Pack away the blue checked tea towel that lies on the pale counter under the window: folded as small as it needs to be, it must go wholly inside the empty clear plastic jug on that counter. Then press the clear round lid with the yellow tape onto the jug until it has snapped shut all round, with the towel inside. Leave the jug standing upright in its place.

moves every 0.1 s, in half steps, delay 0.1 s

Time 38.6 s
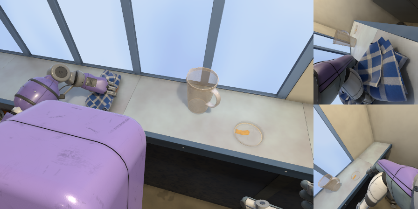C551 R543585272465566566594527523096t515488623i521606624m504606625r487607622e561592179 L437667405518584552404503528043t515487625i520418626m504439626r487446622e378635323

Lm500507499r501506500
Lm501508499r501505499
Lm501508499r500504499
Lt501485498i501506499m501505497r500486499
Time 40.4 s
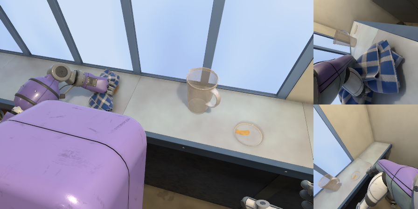C551 R543585272465566566594527523096t515488623i521606624m504606625r487607622e561592179 L437666405518584552404503528008t518466623i521439624m506447627r487447622e378634323

L503470501497494495500
L508452498496490493500t500480492i499506498m499514493
L516430496496486489500t499488497i499502500m498512495
L520414495496484484500t498490497i499500500m498511495r501502499
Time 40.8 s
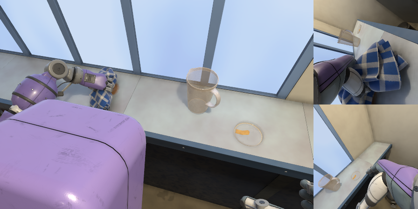C551 R542585272465566566594527523096t515488623i521606624m504606625r487607622e561592179 L438660405518584551403506524007t518466623i521440623m507447628r487449623e378633323

L527404494493482483500t498487496i500502499m497512494
L537402493492482482500t499482494i500506498m500512494r501502499e504482511
L549410489492480482500t500479493i500508498m501513494e508486514
L563414485494480481500t500477491i500509497m503513493e508482514
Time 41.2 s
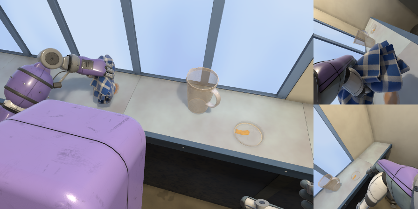C551 R542585272465566566594527523096t515488623i521606624m504606625r487607622e561592179 L443641403521584550402518511008t518466623i521438624m502448628r487450622e378629324

L575426483494478481500t501474489i500511496m503514492
L582436482493480479500t501473488i500512496
L587446479493480479500
L590450480494480481500
